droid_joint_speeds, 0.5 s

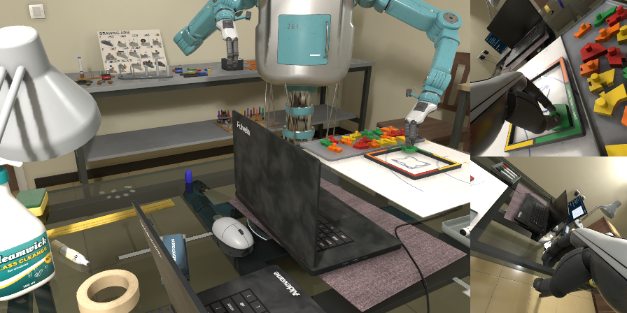R joints 36 46 -24 131 46 -94 33, 439 -230 290, 0 0 -100, 97 26 0, 31, tips 15 24 124, 24 70 125, 6 70 125. L joints 27 67 -58 89 85 -21 -29, 423 374 35, 3 0 -100, -82 57 -3, 1, tips 15 -34 125, 16 -58 126, 6 -44 72. Torso joints 363. Base. Camera 1711 6 469, -91 -16 -37, -17 99 -1

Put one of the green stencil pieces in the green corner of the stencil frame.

[0.00, 0.00, 0.00, 0.00, 0.00, 0.00, 0.00, 0.67, 0.000, 0.000, 0.000, 0.000, 0.000, 0.000, 0.000, 0.000, 0.000, -0.02, -0.02, 0.00, -0.03, 0.03, 0.02, -0.05, 1.00, 0.000, 0.000, 0.000, 0.000, 0.000, 0.000, 0.000, 0.000, 0.000, 0.000, 0.000, 0.000, 0.000]
